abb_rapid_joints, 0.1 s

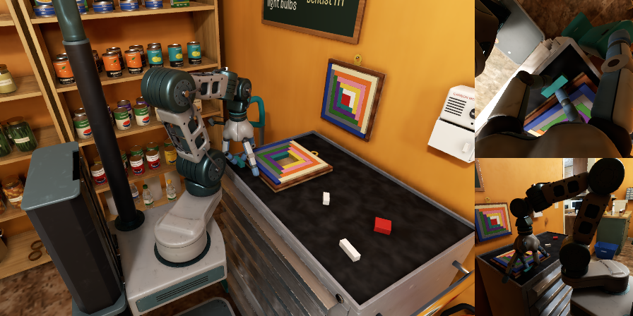R joints -47 16 -26 139 0 67 27, 344 221 1000, 0 0 -100, 100 5 0, 15, tips 0 -17 157, 117 0 144, 0 17 157, -117 0 144. Torso joints 577. Base. Camera -34 -585 1567, 35 77 -54, 90 -43 -2
MoveAbsJ [-46.6,16.4,-25.7,138.9,-0.1,66.6,27.5], vmax, fine, tool0;
g_MoveTo 15.3;
Set_thumb [0.0,-17.0,156.8];
Set_index [116.7,0.0,144.2];
Set_middle [0.0,17.3,157.0];
Set_ring [-116.8,0.0,144.2];
Set_torso [577.1];
Set_base [0.0,0.0,0.0];

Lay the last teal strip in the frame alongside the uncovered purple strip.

MoveAbsJ [-42.7,16.3,-21.9,132.2,-1.3,71.0,24.8], vmax, fine, tool0;
g_MoveTo 11.5;
Set_thumb [0.0,-15.9,156.7];
Set_index [116.1,0.0,144.7];
Set_middle [0.0,14.9,156.0];
Set_ring [-114.8,0.0,145.2];
